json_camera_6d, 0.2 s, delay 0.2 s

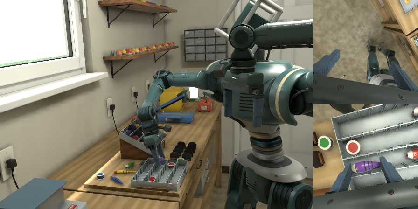R 14 238 1386, 29 95 14, -28 23 -93, 61. L 225 33 848, 5 97 22, -39 -18 90, 110. Base. Camera 603, -5 -97 -22
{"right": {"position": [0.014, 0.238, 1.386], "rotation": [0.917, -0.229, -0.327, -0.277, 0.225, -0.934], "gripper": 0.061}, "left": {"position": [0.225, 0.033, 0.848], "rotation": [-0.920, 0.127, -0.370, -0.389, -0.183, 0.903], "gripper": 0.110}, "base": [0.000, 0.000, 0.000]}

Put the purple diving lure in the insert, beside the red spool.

{"right": {"position": [0.013, 0.242, 1.387], "rotation": [0.912, -0.235, -0.337, -0.285, 0.226, -0.931], "gripper": 0.051}, "left": {"position": [0.225, 0.033, 0.848], "rotation": [-0.920, 0.127, -0.370, -0.389, -0.183, 0.903], "gripper": 0.110}, "base": [0.000, 0.000, 0.000]}
